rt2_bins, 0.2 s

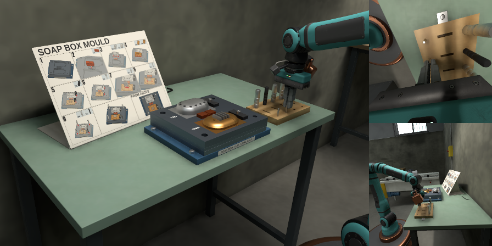R 467 -173 874, 1 0 -100, 100 -10 1, 5. Camera -72 929 1332, 62 -66 -42, -72 -69 3

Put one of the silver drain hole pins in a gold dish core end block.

0 128 127 131 128 128 128 255
